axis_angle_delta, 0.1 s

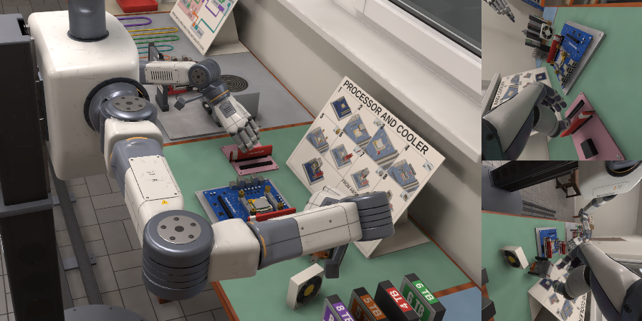R 417 -415 239, 56 32 -77, -50 87 0, 16, tips 15 25 124, 15 69 125, 7 43 74, -10 41 66, -21 39 59. L 484 140 74, 50 0 -86, 1 100 0, 22, tips 15 -28 124, 21 -66 126, 4 -65 125, -13 -66 121, -28 -68 110. Camera -166 -1168 1008, 37 74 -56, 92 -39 8

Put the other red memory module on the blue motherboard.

right position: 0.0 0.0 0.0; gripper: 1.7; thumb: 0.0 0.0 0.0; index: 0.0 0.0 0.0; middle: 0.0 0.0 0.0; ring: 0.0 0.0 -0.1; little: 0.1 0.0 0.0
left position: 0.5 1.5 -0.4; rotation: 0.91 0.23 0.35 0.2; gripper: 2.3; thumb: 0.0 0.0 0.0; index: 0.1 0.0 0.0; middle: 0.0 0.0 0.0; ring: 0.0 0.0 0.0; little: 0.0 0.0 0.0
